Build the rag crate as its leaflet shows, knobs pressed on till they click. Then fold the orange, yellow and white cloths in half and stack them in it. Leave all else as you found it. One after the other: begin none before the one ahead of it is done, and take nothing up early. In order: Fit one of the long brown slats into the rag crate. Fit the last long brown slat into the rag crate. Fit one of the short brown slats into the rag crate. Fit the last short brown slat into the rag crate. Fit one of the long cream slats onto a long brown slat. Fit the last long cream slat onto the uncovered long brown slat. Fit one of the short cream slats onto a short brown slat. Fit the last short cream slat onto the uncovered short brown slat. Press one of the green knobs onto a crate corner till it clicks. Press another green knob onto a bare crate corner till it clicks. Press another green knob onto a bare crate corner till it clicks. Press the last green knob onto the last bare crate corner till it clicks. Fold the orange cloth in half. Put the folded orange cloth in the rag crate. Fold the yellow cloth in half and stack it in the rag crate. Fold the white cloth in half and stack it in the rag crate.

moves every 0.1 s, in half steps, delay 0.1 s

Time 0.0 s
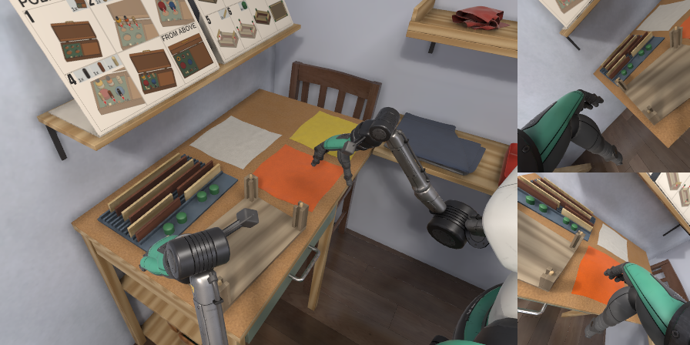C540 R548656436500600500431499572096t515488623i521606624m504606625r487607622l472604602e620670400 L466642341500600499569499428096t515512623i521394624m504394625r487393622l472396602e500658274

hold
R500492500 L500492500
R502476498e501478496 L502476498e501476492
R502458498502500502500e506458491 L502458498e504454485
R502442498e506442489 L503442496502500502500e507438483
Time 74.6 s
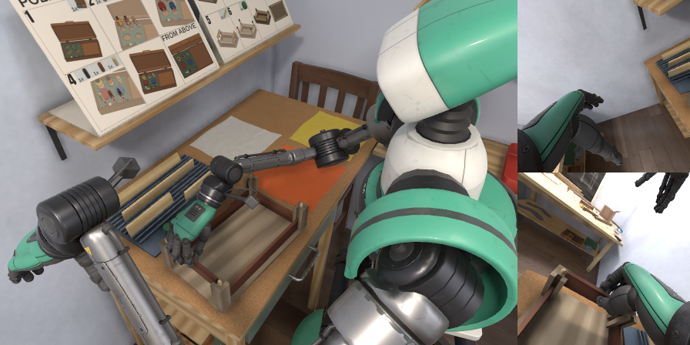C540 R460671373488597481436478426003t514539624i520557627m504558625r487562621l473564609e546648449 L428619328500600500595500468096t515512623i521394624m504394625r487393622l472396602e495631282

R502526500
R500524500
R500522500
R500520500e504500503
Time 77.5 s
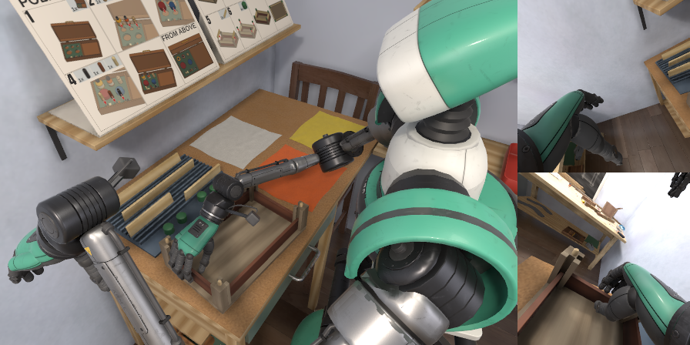C540 R460683373488597481436477426023t515529624i521567626m504566625r487570621l473572610e549650448 L428619328500600500595500468096t515512623i521394624m504394625r487393622l472396602e495631282

Ri500499500
hold
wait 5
R500492500
R500484500
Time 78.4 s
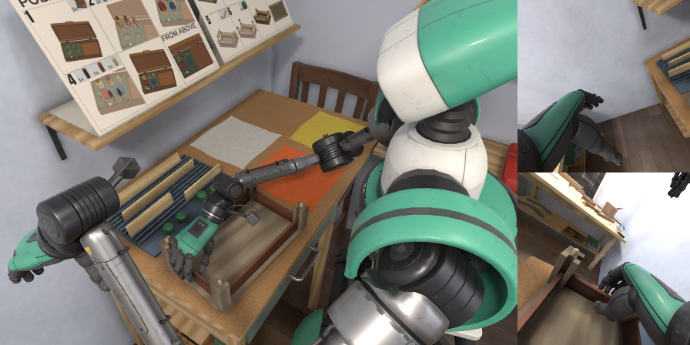C540 R460683373488597481436477426023t515528624i521566626m504566625r487567621l473569610e549650448 L428619328500600500595500468096t515512623i521394624m504394625r487393622l472396602e495631282

R500472500
R500464500
R498454500
R500448500
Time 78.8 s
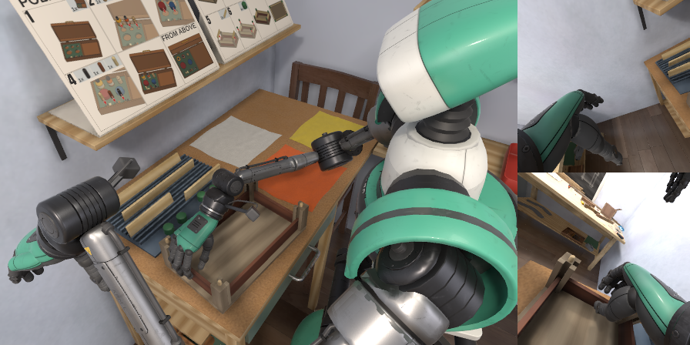C540 R460677373488597481436477426023t515528624i521566626m504566625r487567621l473569610e548649449 L428619328500600500595500468096t515512623i521394624m504394625r487393622l472396602e495631282

R500440502
R497436506500502500500
R494444515500510500500
R488460524500518500500
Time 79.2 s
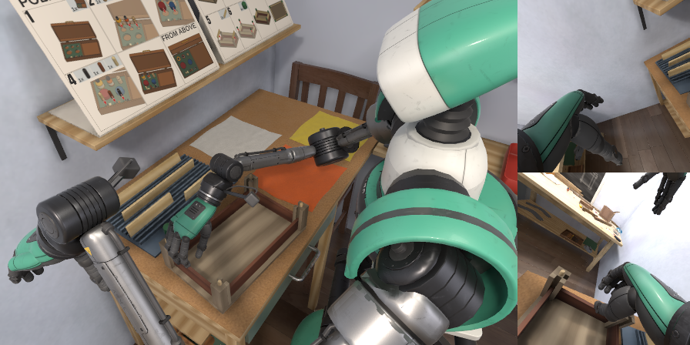C540 R460665374488597481435477427023t515528624i521566626m504566625r487567621l473569610e545646451 L428619328500600500595500468096t515512623i521394624m504394625r487393622l472396602e495631282

R484480538502528500500
R478492549502534500500
R475500555502538500500
R475502555502538500500
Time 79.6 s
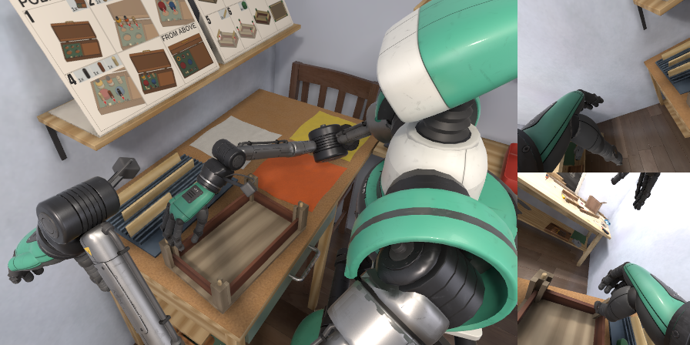C540 R456661382484597484422478442023t515528624i521566626m504566625r487567621l473569610e547646453 L428619328500600500595500468096t515512623i521394624m504394625r487393622l472396602e495631282

R475502555502538500500
R475504555502538498500
R475502555502538498500
R475502555502538500500
